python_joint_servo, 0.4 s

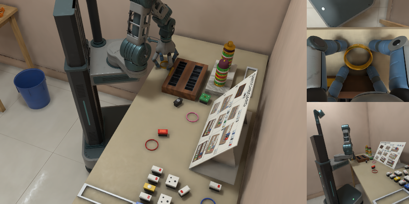R joints 63 -107 6 143 0 30 28, 306 20 19, 0 0 -100, 96 28 0, 64, tips 0 -42 157, 42 0 158, 0 42 157, -42 0 157. Torso joints 522. Base. Camera 83 -1279 1134, 8 67 -74, 99 -12 0
arm.servo_j([1.097, -1.876, 0.110, 2.504, 0.002, 0.530, 0.497])
arm.gripper.move(0.064)
arm.move_thumb(0.000, -0.042, 0.157)
arm.move_index(0.042, 0.000, 0.158)
arm.move_middle(0.000, 0.042, 0.157)
arm.move_ring(-0.042, 0.000, 0.157)
torso.move(0.522)
base.move(0.000, 0.000, 0.000)

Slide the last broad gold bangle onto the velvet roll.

arm.servo_j([1.164, -1.925, 0.157, 2.468, 0.000, 0.515, 0.481])
arm.gripper.move(0.041)
arm.move_thumb(0.000, -0.034, 0.157)
arm.move_index(0.035, 0.000, 0.157)
arm.move_middle(0.000, 0.035, 0.157)
arm.move_ring(-0.035, 0.000, 0.157)
